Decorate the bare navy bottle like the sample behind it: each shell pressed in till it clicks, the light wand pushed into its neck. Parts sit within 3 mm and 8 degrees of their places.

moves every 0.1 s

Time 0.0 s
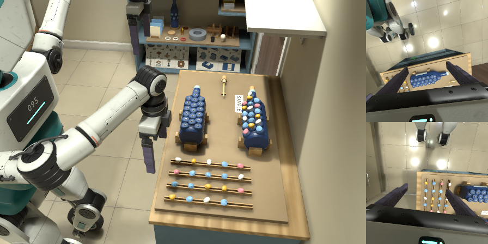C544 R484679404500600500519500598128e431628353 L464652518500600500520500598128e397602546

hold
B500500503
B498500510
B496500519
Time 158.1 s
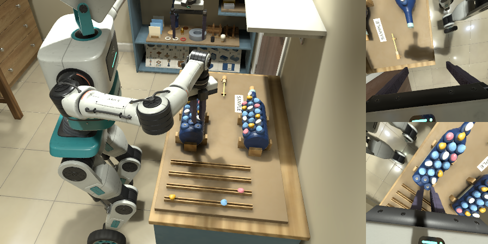C544 R516705466500600500593500538020e485636400 L510685592500600500401500511128e443629624

R481500448500522501500
R480503445500524500500e465501453
R479504444500526500500e461502456
R479505445500527501500e459507460
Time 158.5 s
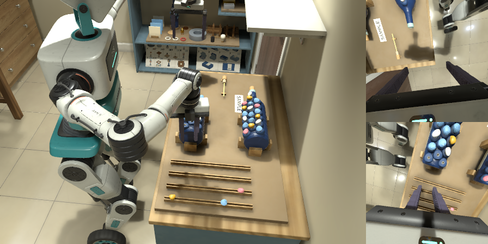C544 R507706441501600501600499500036e470637379 L510685592500600500401500511128e443629624

R480507446499527501500e457509464
R480510446499527501500e454510468
R480513446499526501500
R481518448500524501500
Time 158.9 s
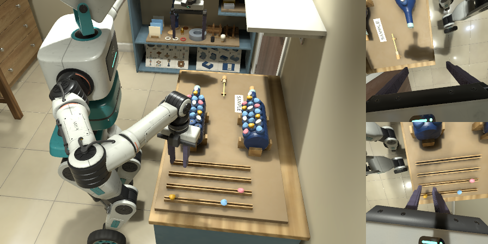C544 R499712417500600500592500460036e449642364 L510685592500600500401500511128e443629624

R482524452500523500500
R486529461499520500500
R490532472499516500500
R495529485499509500500
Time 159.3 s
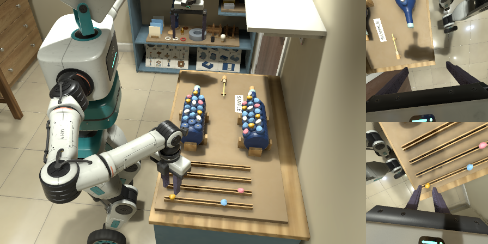C544 R493725402500600500577500436036e433648358 L510685592500600500401500511128e443629624

R498522494
R500514498
R501507500500500500500
hold
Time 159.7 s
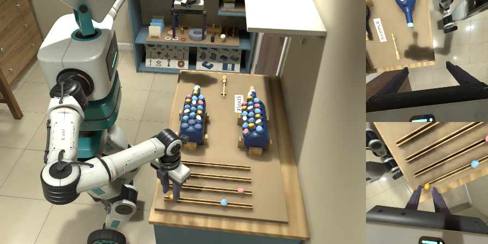C544 R493730401500600500576500435036e433649358 L510685592500600500401500511128e443629624

hold
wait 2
R500507500
R499513500
R499512500
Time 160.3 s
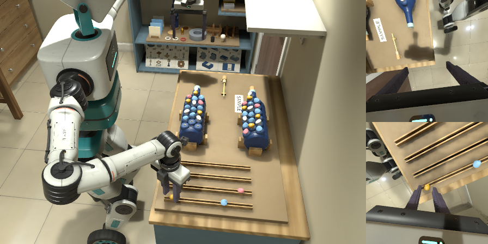C544 R493733401500600500576500436036e433650358 L510685592500600500401500511128e443629624

R500508500
hold
hold
R500500500500500500464
hold
